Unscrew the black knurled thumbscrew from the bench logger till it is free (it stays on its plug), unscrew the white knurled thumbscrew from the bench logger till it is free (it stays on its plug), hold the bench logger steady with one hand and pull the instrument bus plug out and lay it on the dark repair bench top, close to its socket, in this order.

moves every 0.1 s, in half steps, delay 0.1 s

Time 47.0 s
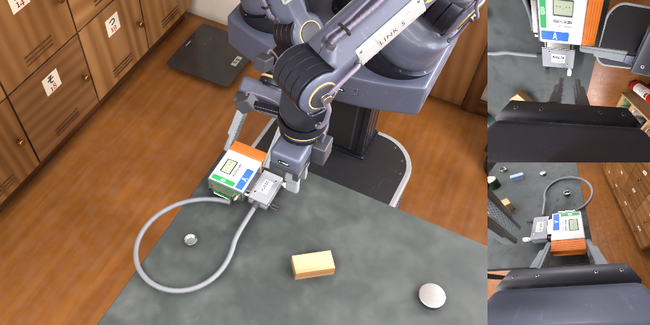C553 R497695398461559429412500548065e485595465 L518689381500600500547500588020e576592416

L486482500500500500540
L482482498499500501540
L477488497499500501527
L475498497
L473506495
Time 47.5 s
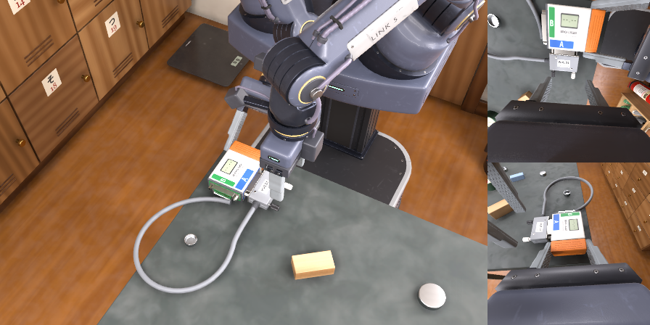C553 R497695398461559429412500548065e485595465 L514686381500600500547501588067e575593417

L476510495
L486516497
L494522500
L499526501
L500528503
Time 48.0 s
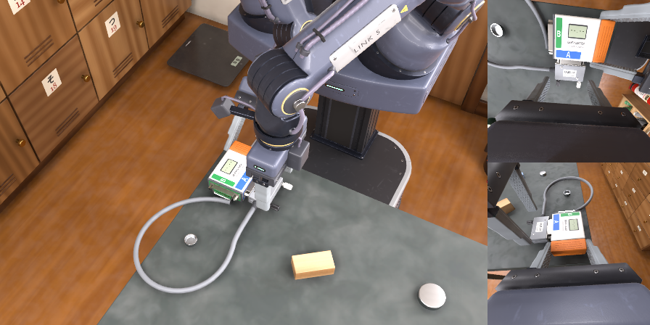C553 R497695398461559429412500548065e485595465 L509690379500600500547500588074e570595414

L500524503
L501516501
L501508501
hold
hold
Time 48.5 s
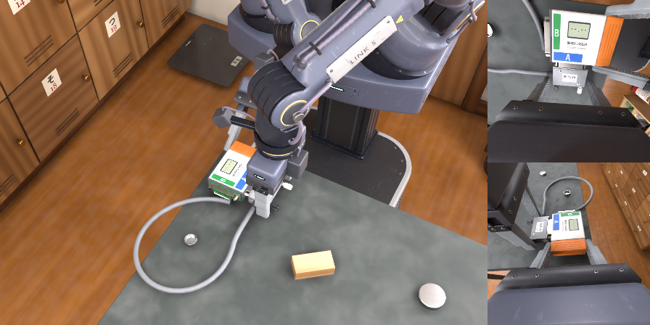C553 R497695398461559429412500548065e485595465 L509695379500600500547500588074e568597413

hold
L501498501500500500460
L501498501500500500460
L500498503500500500460
hold
L499500501500500500460
L501500501500500500460
L501500501500500500490
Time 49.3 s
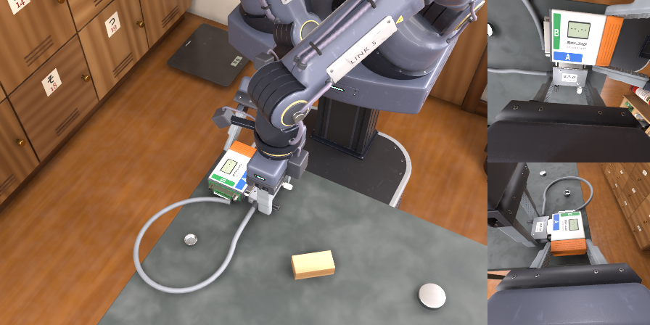C553 R497695398461559429412500548065e485595465 L509695379500600500547500588059e568597413

L501500501500500500490
R500498503 L503500500500500500490
R497498503 L506498500
R496498504 L509498497
R494498506 L513498496
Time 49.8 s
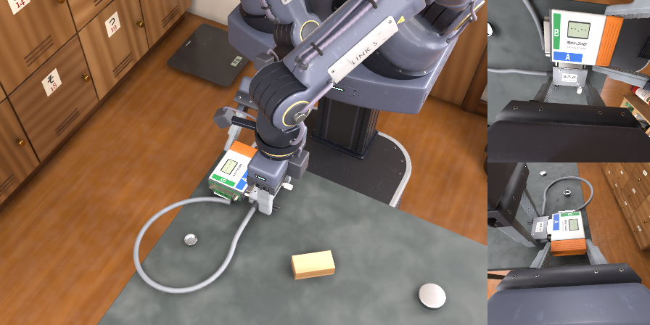C553 R497695398462559429412500547065e485595465 L509695379499600500547500588059e569597413

R491498506 L516500493
R489498508 L519500490
L520500489
R484498510 L521500488
R483498511 L523500486
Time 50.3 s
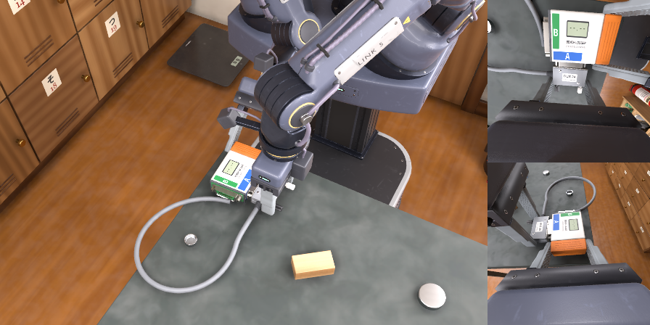C553 R498695397464559428411500545065e484595466 L510695379498600501547500588059e570597413

L526500486
L528500483
R483498511 L530500482
R503498503 L516500493
R509498497 L511498497
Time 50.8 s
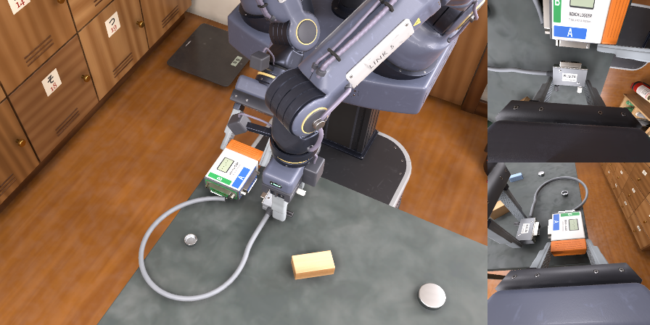C553 R496695399461559429412500548065e484594466 L515695376499600500547500588059e572596412

R510498496
R507498499
L500498500
hold
hold
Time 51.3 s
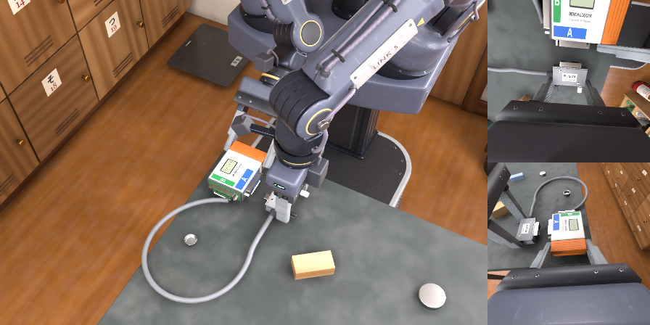C553 R497695398461559429412500548065e485595465 L516695376500600500547500588059e573596412

L500498503
L500500503
L500502503
L500504503
L501504501
L501504501
hold
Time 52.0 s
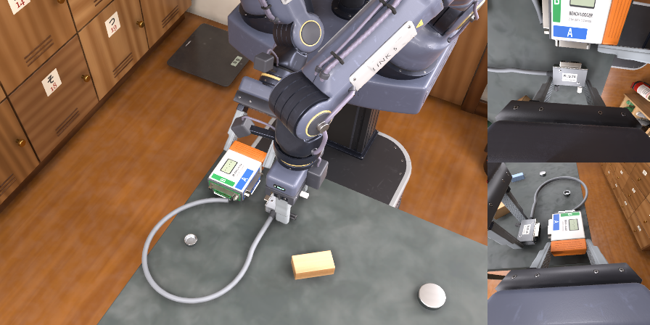C553 R497695398461559429412500548065e485595465 L516696376499600500547500588059e572597412

hold
R501498501500500500515 L500500503499498499517
hold
hold
hold
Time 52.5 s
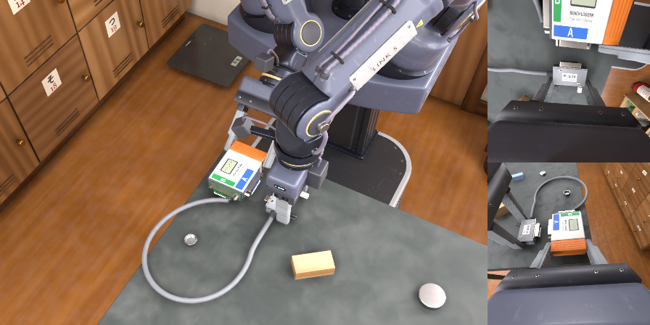C553 R497695398461559429412500548065e485595465 L516696376499600500547501588059e572596412

hold
L500498503500500500500
R500496503 L500494503
R500490506 L501486501
R504478510 L501472501
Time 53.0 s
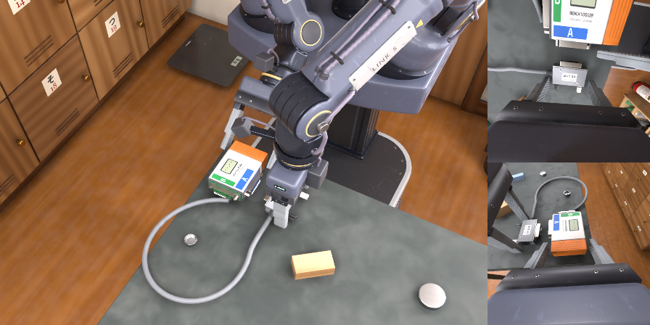C553 R497694398461559429412500548080e485595465 L516696376500600500547500588076e572596412

R507464516 L500458503
R510450521 L500440503
R511434523 L499424501
R514426523 L500416500e520484514
R512422524 L501410501
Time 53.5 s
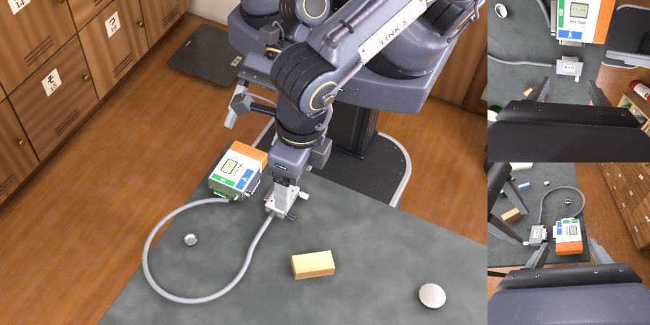C553 R499684402462559429412500548080e485588475 L516684376499600500547501588076e575593416

R510432521 L501418501
R507452516 L500442503
R503474509 L499468501
R501486504
R501496501
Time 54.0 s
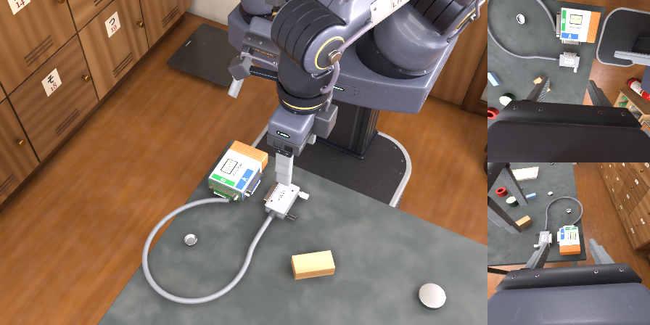C553 R502669406462559429412500548080e483582488 L516667376500600500547500588076e579590420

hold
hold
hold
hold
hold
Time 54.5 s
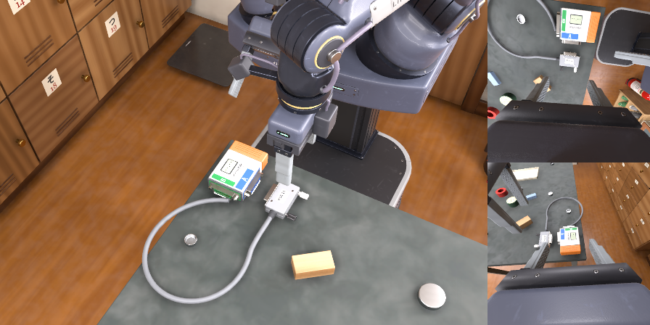C553 R502669406462559429412500548080e483582489 L516667376500600500547500588076e579590420

hold
hold
hold
hold
hold
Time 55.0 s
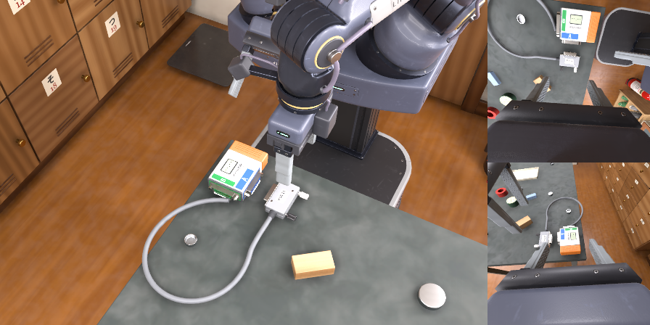C553 R502669406462559429412500548080e483582489 L516667376500600500547500588076e579590420

done
